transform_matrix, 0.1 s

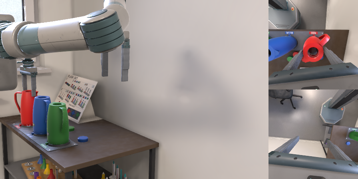R 398 -389 446, 0 0 -100, 0 100 0, 128. L 381 578 210, 0 0 -100, -20 98 0, 93. Base. Camera -244 -1421 626, 57 80 -19, 82 -58 2
right matrix: -1.000 -0.001 -0.002 0.398 -0.001 1.000 -0.004 -0.389 0.002 -0.004 -1.000 0.446; gripper: 0.128
left matrix: -0.980 -0.200 0.002 0.381 -0.200 0.980 0.002 0.578 -0.002 0.001 -1.000 0.210; gripper: 0.093
base: 0.000 0.000 0.000

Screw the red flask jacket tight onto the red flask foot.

right matrix: -1.000 -0.001 -0.002 0.397 -0.001 1.000 -0.003 -0.389 0.002 -0.003 -1.000 0.446
left matrix: -0.931 0.366 0.001 0.380 0.366 0.931 0.000 0.578 -0.001 0.000 -1.000 0.208; gripper: 0.083
